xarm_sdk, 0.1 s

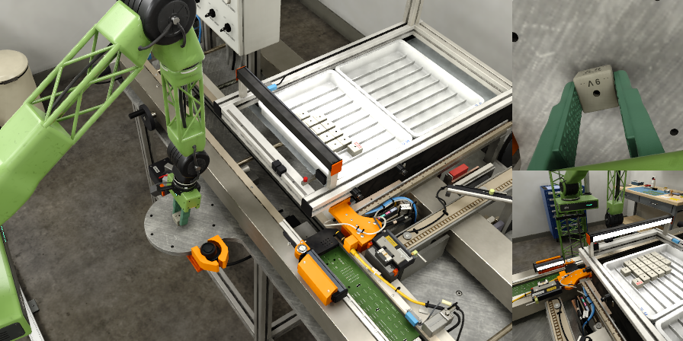R 620 139 12, -21 -2 -98, -11 99 0, 31. Base. Camera 344 -884 1380, 30 59 -74, 89 -45 0
arm.set_servo_cartesian([619.7, 139.4, 11.6, -179.9, -11.9, -173.9])
arm.set_gripper_position(252)
base.move(0.0, 0.0, 0.0)

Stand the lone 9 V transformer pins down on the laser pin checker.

arm.set_servo_cartesian([619.7, 139.4, 17.6, -179.9, -11.8, -173.9])
arm.set_gripper_position(177)
